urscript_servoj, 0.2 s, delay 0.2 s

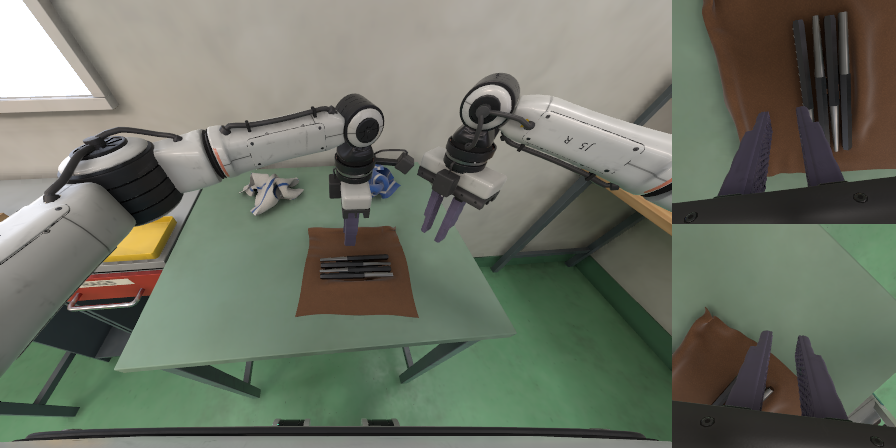R joints 85 43 -79 98 -91 101 109, 466 -215 940, -5 -2 -100, -82 -58 5, 25. L joints 86 4 -85 73 86 -94 -18, 478 -32 912, -2 1 -100, -100 -4 2, 27. Torso joints 348. Base. Head 0 48. Camera 149 0 1316, 67 0 -74, 0 -100 0
servoj([1.4809, 0.7575, -1.3706, 1.7121, -1.5862, 1.7583, 1.9051]) # right
rq_move(205) # right
servoj([1.5054, 0.0624, -1.4854, 1.2792, 1.5037, -1.6422, -0.3138]) # left
rq_move(202) # left
set_torso([0.348])
set_base([0.000, 0.000, 0.0000])
set_head([-0.0008, 0.8393])

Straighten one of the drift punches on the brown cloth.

servoj([1.4602, 0.8776, -1.3540, 1.9172, -1.5736, 1.7524, 1.6809]) # right
servoj([1.4611, 0.0256, -1.5138, 1.2952, 1.4509, -1.5935, -0.2594]) # left
rq_move(196) # left
